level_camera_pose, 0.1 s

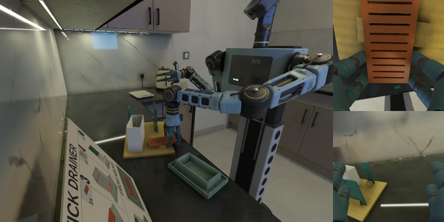R -19 192 1089, -82 7 -57, -56 17 81, 112, tips 19 -66 131, 19 66 131, -19 66 131, -19 -66 131. L 28 407 682, 0 100 0, -25 0 97, 53, tips 19 35 131, 19 -34 131, -19 -35 131, -19 35 131. Base. Camera 437, 0 36 93, 100 -1 0
R495548522418507443444517581112t500500500i500500500m500500500r500500500 L507602420500600500475500597053t500500500i500500500m500500500r500500500 B500500500

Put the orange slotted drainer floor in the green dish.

L507601420500600500475500597038t500487498i500520496m500521496r500480496
